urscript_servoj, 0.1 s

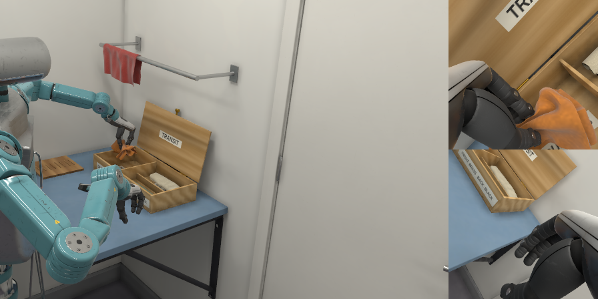R joints 56 51 -61 135 47 -61 29, 408 -88 952, 11 13 -98, 65 74 17, 37, tips 15 21 124, 21 73 126, 4 73 125. L joints 41 86 -46 96 62 -47 40, 481 549 925, 0 0 -100, -94 -34 0, 6, tips 11 -27 125, 22 -47 125, 4 -50 126. Torso joints 304. Base. Camera 215 -1366 1675, 33 88 -36, 94 -31 9
servoj([0.9728, 0.8840, -1.0731, 2.3482, 0.8130, -1.0629, 0.5046]) # right
rq_move(156) # right
set_thumb([0.015, 0.021, 0.124]) # right
set_index([0.021, 0.073, 0.126]) # right
set_middle([0.004, 0.073, 0.125]) # right
servoj([0.7114, 1.5048, -0.8005, 1.6713, 1.0882, -0.8236, 0.6976]) # left
rq_move(238) # left
set_thumb([0.011, -0.027, 0.125]) # left
set_index([0.022, -0.047, 0.125]) # left
set_middle([0.004, -0.050, 0.126]) # left
set_torso([0.304])
set_base([0.000, 0.000, 0.0000])

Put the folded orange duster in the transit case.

rq_move(155) # right
set_thumb([0.015, 0.020, 0.124]) # right
servoj([0.7158, 1.4658, -0.7974, 1.6248, 1.0486, -0.8270, 0.7085]) # left
rq_move(254) # left
set_thumb([0.016, -0.046, 0.120]) # left
set_index([0.020, -0.038, 0.121]) # left
set_middle([0.004, -0.044, 0.123]) # left
set_base([0.000, 0.000, 0.0004])
